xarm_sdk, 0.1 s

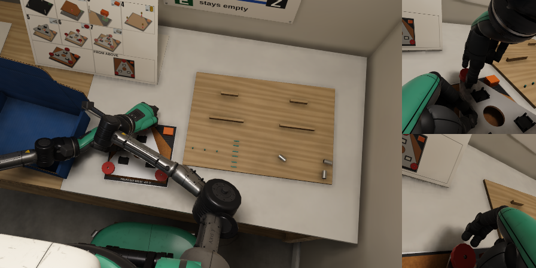R 487 -12 52, 0 0 -100, 83 -55 0, 42, tips 15 18 125, 24 75 125, 6 75 125, -10 40 64, -22 39 56. L 401 37 43, -19 -77 -61, -97 24 -1, 0, tips 16 -50 122, 17 -56 127, 6 -45 63, -10 -43 56, -22 -42 51. Base. Camera 124 -239 1146, 30 4 -95, 12 -99 0
right.set_servo_cartesian([487.0, -12.3, 51.7, 179.8, 0.2, 56.5])
right.set_gripper_position(370)
right.move_thumb(14.5, 18.0, 124.7)
right.move_index(24.0, 74.9, 125.3)
right.move_middle(5.8, 74.7, 125.2)
right.move_ring(-9.7, 40.4, 63.7)
right.move_little(-21.8, 39.5, 56.4)
left.set_servo_cartesian([401.0, 36.7, 42.9, -179.4, -52.4, -104.5])
left.set_gripper_position(0)
left.move_thumb(15.6, -50.0, 121.7)
left.move_index(17.3, -56.2, 126.8)
left.move_middle(6.3, -44.9, 62.6)
left.move_ring(-10.3, -42.9, 55.8)
left.move_little(-21.9, -41.5, 50.7)
base.move(0.0, 0.0, 0.0)

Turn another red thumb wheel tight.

right.set_servo_cartesian([489.2, -13.0, 58.4, 179.8, 0.2, 83.0])
right.set_gripper_position(374)
right.move_thumb(14.7, 18.1, 124.8)
right.move_index(23.9, 74.2, 125.3)
right.move_middle(5.8, 74.1, 125.3)
right.move_ring(-9.7, 40.4, 65.7)
right.move_little(-21.8, 39.6, 57.8)
left.set_servo_cartesian([399.4, 38.6, 31.3, -180.8, -51.5, -103.3])
left.move_thumb(20.6, -83.6, 99.6)
left.move_index(26.3, -8.8, 95.7)
left.move_middle(6.3, -45.0, 62.4)
left.move_ring(-10.4, -43.0, 55.5)
left.move_little(-21.5, -41.6, 50.8)
base.move(0.0, -0.1, 0.0)
